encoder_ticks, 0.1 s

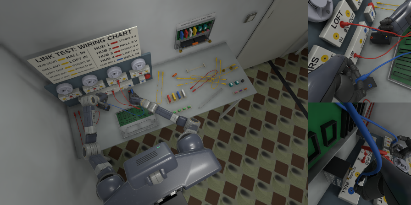R joints 43 37 -84 71 23 -4 -63, 656 -103 90, 93 -15 -34, 16 99 -1, 0, tips 14 37 124, 16 54 126, 7 45 63, -10 42 57, -22 41 52. L joints 13 63 -43 50 50 -77 -27, 648 114 162, -13 12 -98, -69 70 17, 0, tips 18 -36 106, 19 -56 108, 6 -45 63, -10 -43 55, -22 -42 50. Torso joints 693. Base. Camera 25 -14 1474, 33 -14 -93, -45 -89 -3
2533,2470,1096,2852,2307,1997,1329,0,14,37,124,16,54,126,7,45,63,-10,42,57,-22,41,52,2201,2762,1558,2613,2620,1170,1745,0,18,-36,106,19,-56,108,6,-45,63,-10,-43,55,-22,-42,50,693,0,0,2048

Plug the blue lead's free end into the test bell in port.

2526,2472,1097,2841,2308,2005,1331,0,16,46,121,18,45,123,7,45,63,-10,42,56,-21,40,52,2201,2762,1558,2614,2620,1169,1746,0,19,-47,100,21,-45,101,6,-45,63,-10,-43,56,-21,-41,51,693,0,0,2048
